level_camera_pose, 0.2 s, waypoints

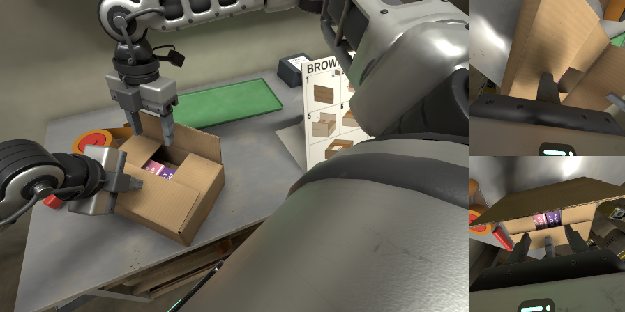R -170 324 302, -8 98 -18, 93 1 -37, 68. L -212 397 224, 18 89 42, 13 -45 88, 0. Base. Head -43 53. Camera 1339, 0 80 60, 100 0 0
R457581325492598482593501463068 L447599306518589542513455588000 B500500500 E500500

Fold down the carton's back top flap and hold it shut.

R456576327493598483597502475058 L447600306518589541513456589000
